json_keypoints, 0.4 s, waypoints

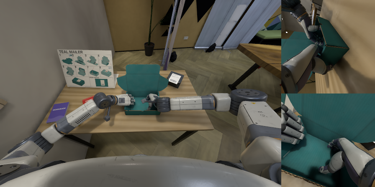R 495 -56 798, 5 26 -96, 100 -1 4, 80, tips 19 -1 124, 21 93 126, 4 94 124, -11 94 121, -28 96 106. L 500 100 809, 54 -3 -84, -2 100 -5, 30, tips 17 -32 124, 21 -78 125, 4 -76 124, -13 -71 122, -27 -71 110. Base. Head 0 52. Camera 120 1 1400, 62 0 -79, 0 -100 0
{"right": {"points": [489.2, -87.3, 913.7, 444.7, -55.3, 795.9, 544.6, -56.6, 800.2], "thumb": [18.6, -1.3, 124.1], "index": [21.1, 93.0, 125.9], "middle": [4.3, 94.4, 124.5], "ring": [-11.2, 93.9, 121.0], "little": [-27.5, 96.3, 106.5]}, "left": {"points": [435.1, 104.1, 910.4, 499.3, 125.0, 808.1, 500.3, 75.5, 810.6], "thumb": [16.8, -32.2, 124.1], "index": [20.9, -77.6, 124.7], "middle": [4.1, -75.7, 124.0], "ring": [-12.9, -71.4, 121.7], "little": [-26.8, -71.2, 109.5]}, "base": [0.0, 0.0, 0.000], "head": [0.001, 0.907]}

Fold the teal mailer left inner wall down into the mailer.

{"right": {"points": [490.1, -91.4, 895.5, 443.4, -58.0, 779.2, 541.9, -59.2, 781.0], "thumb": [14.9, 0.0, 124.3], "index": [21.0, 93.2, 125.9], "middle": [4.0, 93.1, 125.3], "ring": [-12.2, 95.5, 122.0], "little": [-28.0, 96.8, 106.0]}, "left": {"points": [416.7, 105.6, 890.4, 505.5, 112.6, 808.4, 505.7, 80.3, 812.3], "thumb": [14.9, -41.9, 121.3], "index": [21.0, -74.5, 124.8], "middle": [4.1, -68.1, 124.0], "ring": [-12.9, -70.9, 121.7], "little": [-26.9, -70.8, 109.5]}, "base": [0.0, 0.3, 0.001], "head": [0.008, 0.906]}
